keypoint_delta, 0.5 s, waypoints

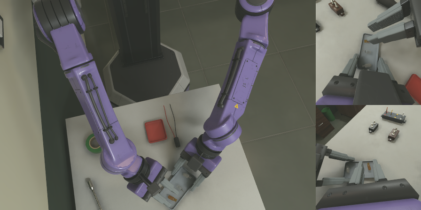R 13 792 57, 59 71 -39, -55 0 -83, 28. L 61 825 110, -41 77 -48, -76 0 65, 60. Camera 845, -2 92 38, 100 2 0

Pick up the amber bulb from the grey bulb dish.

R502520489499500510520499526 L500500500504500497497500503
